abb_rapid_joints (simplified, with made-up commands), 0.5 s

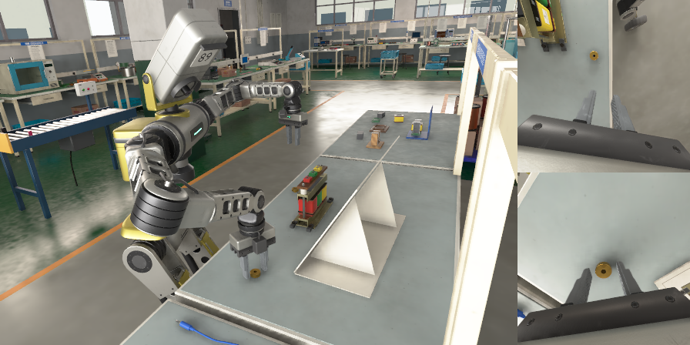R joints 91 64 -118 131 -108 70 -60, 307 -236 22, 0 0 -100, 76 65 0, 46. L joints 122 77 -115 111 98 -93 88, 379 370 192, 0 0 -100, -82 57 0, 29. Torso joints 390. Base. Camera 468 -997 612, -16 91 -37, 99 15 -6
T_ROB_R: MoveAbsJ [91.1,63.8,-117.8,130.6,-107.9,69.7,-60.3], v10, fine, tool0;
T_ROB_R: g_MoveTo 45.5;
T_ROB_L: MoveAbsJ [122.0,76.9,-115.0,111.0,98.5,-93.3,87.9], v10, fine, tool0;
T_ROB_L: g_MoveTo 28.9;
Set_torso [389.8];
Set_base [0.0,0.0,0.0];

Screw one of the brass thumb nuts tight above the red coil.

T_ROB_R: g_MoveTo 16.5;
